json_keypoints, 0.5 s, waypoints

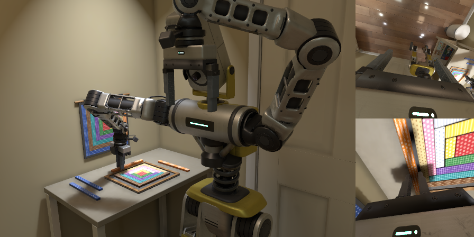R -10 -635 44, 0 -11 -99, -1 99 -11, 19. L 359 184 510, 0 0 -100, 0 -100 0, 110. Base. Camera 851 624 628, -70 -68 -22, -69 72 -3
{"right": {"points": [-10.3, -621.8, 163.0, -9.9, -654.1, 45.8, -10.4, -615.8, 41.6]}, "left": {"points": [358.9, 183.7, 630.3, 358.8, 118.7, 510.3, 358.9, 248.7, 510.3]}, "base": [0.0, 0.0, 0.000]}

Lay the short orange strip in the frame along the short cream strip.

{"right": {"points": [-9.5, -624.0, 153.1, -9.4, -639.1, 33.7, -9.7, -619.2, 32.8]}, "left": {"points": [358.9, 183.8, 630.3, 358.8, 118.7, 510.3, 358.9, 248.7, 510.3]}}
